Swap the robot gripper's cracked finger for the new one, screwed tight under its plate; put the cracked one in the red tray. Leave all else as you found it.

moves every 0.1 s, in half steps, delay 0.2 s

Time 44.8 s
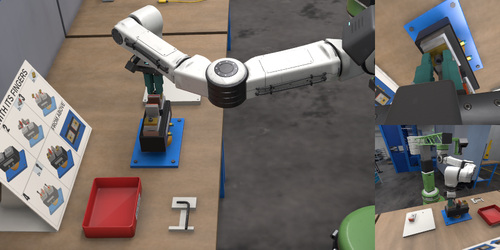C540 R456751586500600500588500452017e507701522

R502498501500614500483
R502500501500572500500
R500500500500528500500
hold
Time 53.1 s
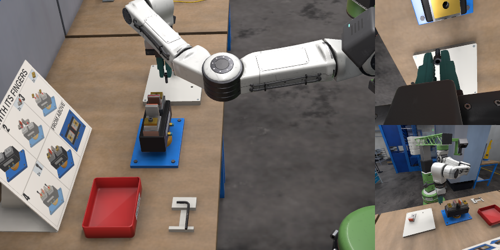C540 R465747604500600500401500513012e505704534

R550560595500524500500e506530571
R546566587500522500500e509532566
R535570567502518501500e509534556
R523566546502512501500e510532534
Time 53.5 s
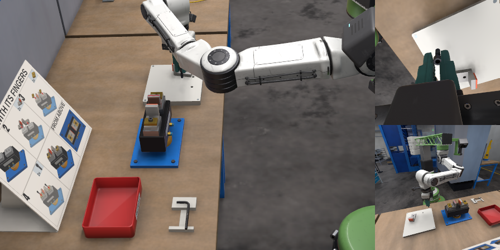C540 R475758625500600499405500532012e504709549

R512548524
R505528506500502500500
R500510500
hold
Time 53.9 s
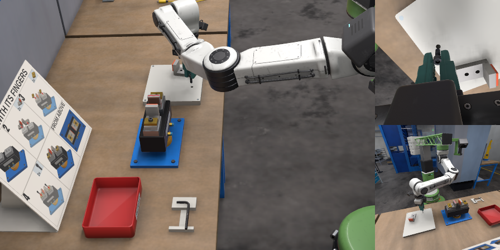C540 R481772636500600500409500541012e506715558

hold
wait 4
R498500499
hold
hold
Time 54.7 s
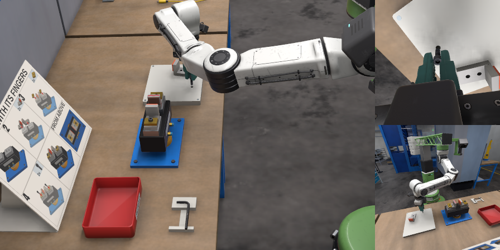C540 R481773636500600500409500541012e506716558

hold
R500506500
R500512500
R500514500
R500512500
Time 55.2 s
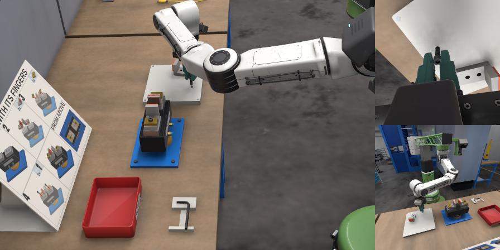C540 R480774636500600500409500541012e506717558

R500512500
R500512500
hold
R500502500
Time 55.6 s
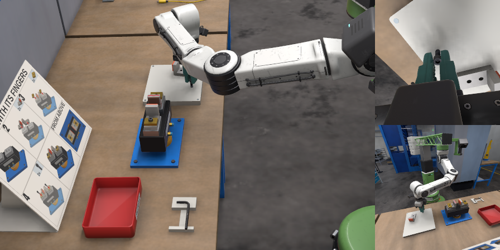C540 R480777636500600500409500541012e507718558

hold
hold
R500508500
R500514500500500500510
R501512498500500500507
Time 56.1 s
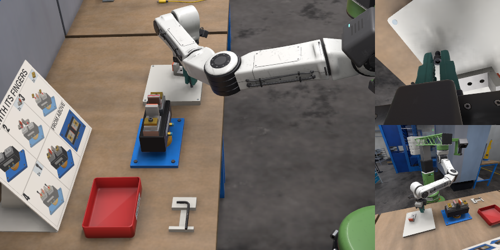C540 R480778636500600500409500541012e507719558

hold
R500500500
hold
hold
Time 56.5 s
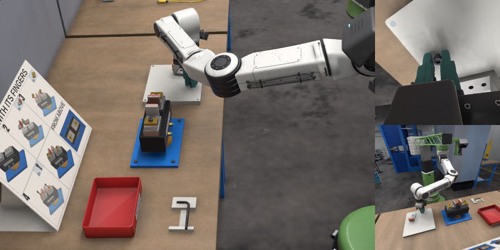C540 R480780636500600500409500541018e507720558

hold
hold
R500488500
R500472497
R491446481500496500500
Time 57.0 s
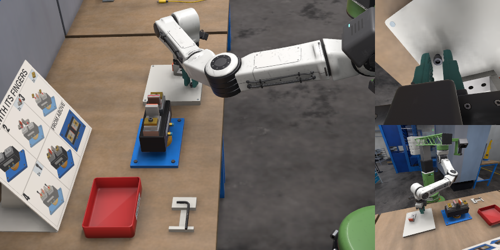C540 R480780636500600500409500541019e507720558

R481428462500492500500e487462466
R467418437500488500500e486456448
R459422421501484498527e489460433
R454428410501482498500
